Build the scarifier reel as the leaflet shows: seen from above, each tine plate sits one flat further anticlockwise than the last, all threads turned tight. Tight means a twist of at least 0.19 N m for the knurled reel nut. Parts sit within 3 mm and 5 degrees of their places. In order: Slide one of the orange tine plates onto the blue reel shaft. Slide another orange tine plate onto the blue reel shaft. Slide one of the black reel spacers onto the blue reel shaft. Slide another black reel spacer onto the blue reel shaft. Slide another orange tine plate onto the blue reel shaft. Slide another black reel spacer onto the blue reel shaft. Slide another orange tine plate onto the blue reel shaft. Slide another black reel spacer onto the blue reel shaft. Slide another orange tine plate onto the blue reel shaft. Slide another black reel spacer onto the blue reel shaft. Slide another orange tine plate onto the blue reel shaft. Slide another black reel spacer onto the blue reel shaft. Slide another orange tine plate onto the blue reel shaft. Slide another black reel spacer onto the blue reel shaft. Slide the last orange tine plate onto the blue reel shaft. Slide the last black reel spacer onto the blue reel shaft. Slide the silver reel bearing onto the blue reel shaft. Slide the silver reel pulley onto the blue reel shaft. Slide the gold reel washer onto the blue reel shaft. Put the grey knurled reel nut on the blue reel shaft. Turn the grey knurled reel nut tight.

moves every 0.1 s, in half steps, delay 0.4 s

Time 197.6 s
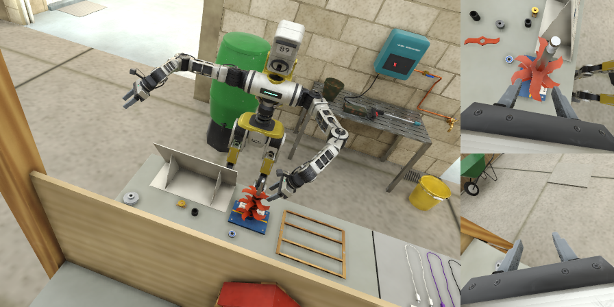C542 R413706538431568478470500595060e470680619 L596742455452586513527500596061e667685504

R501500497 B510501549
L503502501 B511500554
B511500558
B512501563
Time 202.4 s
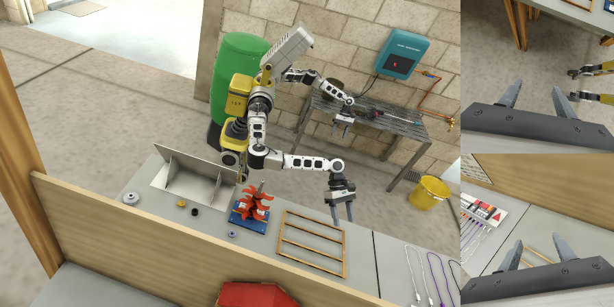C542 R648706400528568433408500461060e562680449 L714743589491586450402500518061e659685655

B472499504
B482499502
B492500500
B497501494
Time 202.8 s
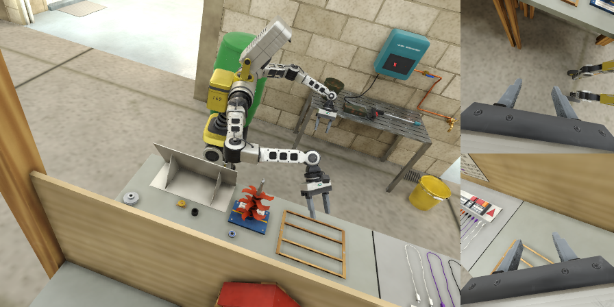C542 R627706406530568433409500459060e541680454 L690742596492586450401500516061e634685661

B498500483
B496500469
R495502496 L497498495 B493500455
R496500498500502500500 B491500444
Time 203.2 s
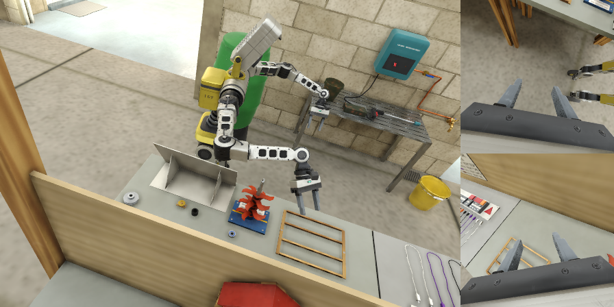C542 R620706408530568434409500459060e533680455 L681742598492586450401500515061e624685663

R497500499 L499500498502502499500 B490501436
R497500499 B489501431
L500500500500500500500 B489501429
B490500430
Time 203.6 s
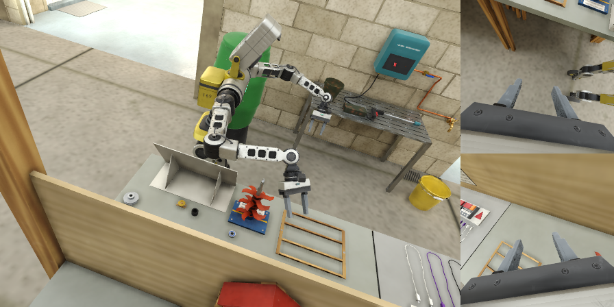C542 R602706401524568431406500467060e520680456 L680743585488586451403500524061e629685655

B490500434
B491501441
B493501451
R503498501 B495500462
